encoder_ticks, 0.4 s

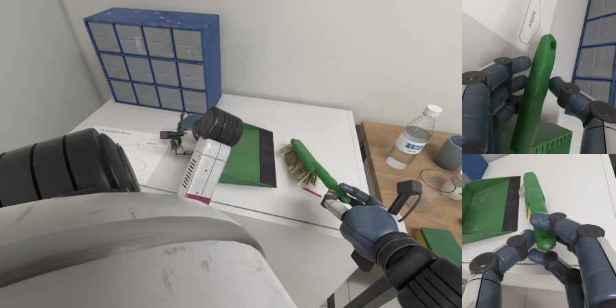R joints 81 16 93 116 23 47 -20, 505 200 892, 40 80 -44, 77 -55 -31, 16, tips 0 -11 145, 23 0 142, 0 22 148, -23 -8 141. L joints 16 8 -146 131 -46 105 20, 322 605 839, -17 79 -58, 30 61 74, 21, tips 0 20 144, 23 -18 146, 0 -19 146, -23 -12 146. Torso joints 130. Camera 182 71 1272, 36 63 -69, 86 -50 0
2964,2227,3112,3367,2304,2584,1824,16,0,-11,145,23,0,142,0,22,148,-23,-8,141,2232,2134,382,3541,1530,3246,2270,21,0,20,144,23,-18,146,0,-19,146,-23,-12,146,130

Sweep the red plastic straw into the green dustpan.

2948,2235,3110,3399,2256,2623,1837,1,0,5,138,23,0,142,0,-6,136,-23,-8,141,2231,2133,382,3543,1530,3244,2272,6,0,14,141,23,-15,146,0,-16,144,-23,-8,144,131
